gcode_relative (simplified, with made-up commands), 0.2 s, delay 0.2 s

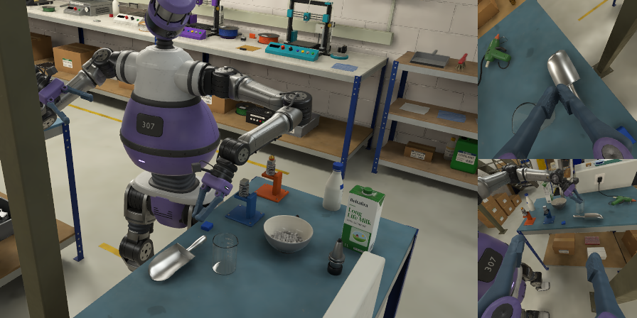R 449 -89 1217, -4 91 -41, 90 -15 -42, 100. L 598 422 1037, 62 -23 -75, -46 -88 -12, 0. Camera 1609 898 1762, -85 -31 -44, -37 93 5

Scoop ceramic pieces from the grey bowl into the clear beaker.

T2 G91 G1 X10.8 Y-11.8 Z-1.2 A-2.2 B4.4 C2.2 S38.1
